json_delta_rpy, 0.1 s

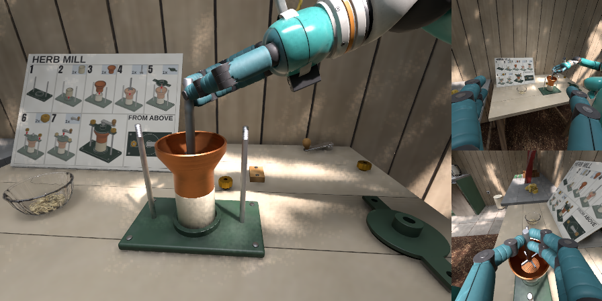R 427 -120 208, 45 80 -40, 86 -50 -3, 3, tips 0 -11 144, 12 11 146, -12 8 146. L 247 440 376, 68 -72 -11, -73 -69 0, 126, tips 0 75 145, 12 -74 147, -12 -74 147. Base. Head -26 23. Camera 191 -41 234, 83 -41 -39, -44 -90 0

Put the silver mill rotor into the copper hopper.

{"right": {"position": {"x": 0.5, "y": -0.2, "z": -1.2}, "rotation": {"roll": -0.3, "pitch": 0.4, "yaw": 0.0}, "grip": 0.00}}
